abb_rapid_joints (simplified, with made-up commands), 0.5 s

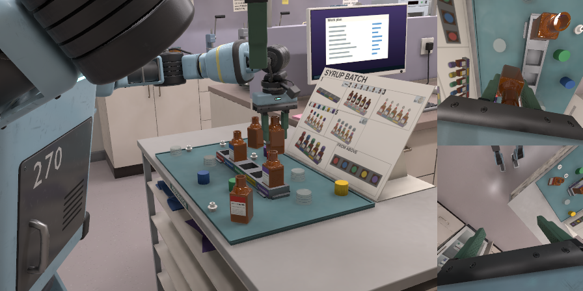R joints 126 18 -73 84 -69 115 -107, 425 -75 401, 0 0 -100, 0 100 0, 110. L joints 85 68 -67 90 -97 96 -51, 468 471 122, 1 0 -100, -95 -32 -1, 42. Torso joints 495. Base. Camera 425 -631 457, -10 95 -31, 100 9 -5
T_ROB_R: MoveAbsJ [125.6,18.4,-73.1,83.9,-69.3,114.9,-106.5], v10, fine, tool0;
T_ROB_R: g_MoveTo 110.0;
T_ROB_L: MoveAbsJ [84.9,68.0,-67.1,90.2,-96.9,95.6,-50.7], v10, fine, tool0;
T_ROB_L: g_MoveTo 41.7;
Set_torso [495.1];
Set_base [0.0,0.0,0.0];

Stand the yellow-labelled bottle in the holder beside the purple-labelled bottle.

T_ROB_R: MoveAbsJ [126.0,18.3,-72.9,84.0,-69.1,115.0,-106.4], v10, fine, tool0;
T_ROB_L: MoveAbsJ [89.2,69.9,-66.2,100.1,-93.2,100.8,12.5], v150, fine, tool0;
T_ROB_L: g_MoveTo 32.7;
Set_torso [493.6];
